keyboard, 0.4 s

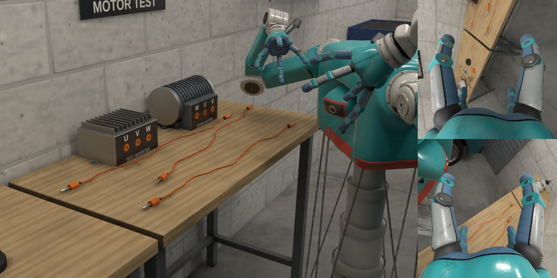R 220 296 1513, -1 50 -87, -99 12 8, 126, tips 0 -73 123, 72 0 123, 0 72 123, -72 0 123. L 231 237 932, -65 64 41, 70 29 65, 126, tips 0 73 123, 73 0 123, 0 -73 123, -73 0 123. Base. Camera 600, 0 34 94, 100 -1 0

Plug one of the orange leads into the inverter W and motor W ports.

B 29 5 -14.0
